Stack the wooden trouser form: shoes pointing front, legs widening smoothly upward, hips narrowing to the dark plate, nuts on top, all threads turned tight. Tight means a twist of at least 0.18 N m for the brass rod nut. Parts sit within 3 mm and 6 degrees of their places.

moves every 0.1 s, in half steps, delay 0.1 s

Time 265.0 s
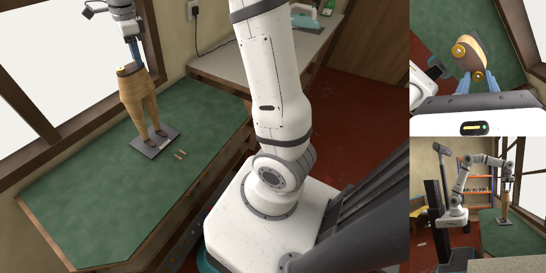C549 R444582398501600500457501590033e513508338

R500498500501476501500
R500498500500434500500
R500498500500400500500
R500500500500388500500
R500500500500386500500
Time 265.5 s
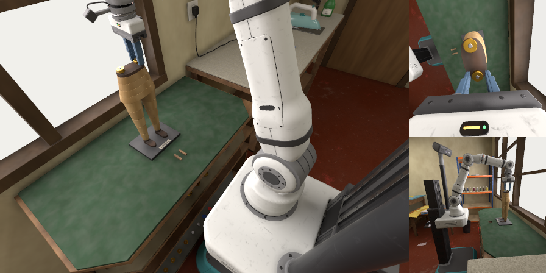C549 R444582398501600500420501560033e514508338

R500500500500386500500
R500500500500408500480
R500500500500450500500
hold
hold
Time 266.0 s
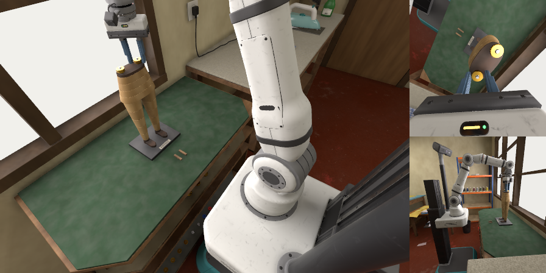C549 R444582398501600500400501493027e514508338

hold
hold
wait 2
R500500500500544500500
R500500500500590500500
R500500500500616500500
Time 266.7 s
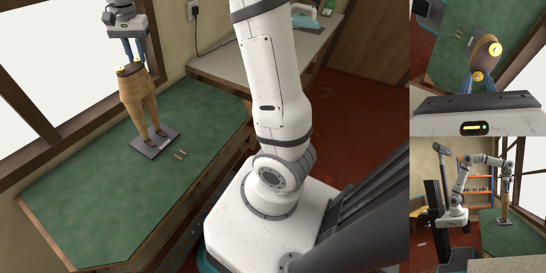C549 R444582398501600500401501511025e514508338

R499500499500616500500
R500500500500616500500
R499500501500610500500
R500500500501574501500
hold
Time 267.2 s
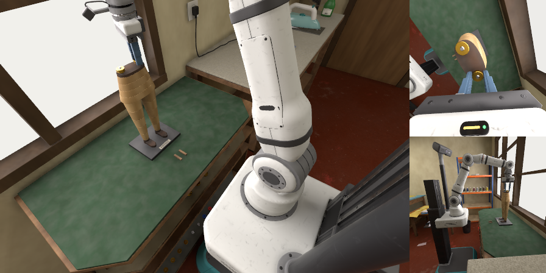C549 R444582398501600499451501587025e513508338

hold
hold
R500500500500500500517
R501494499
R508464494500496500500
R522432485500488500538
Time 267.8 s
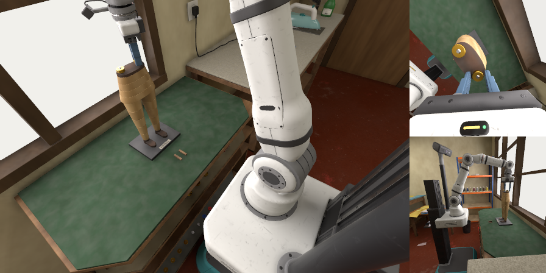C549 R444581398501600500457500590037e514508338

R550422464500474500500
R575434447500462500500
R588446435499454499500
R590452436499452499500
R579460442499456499500
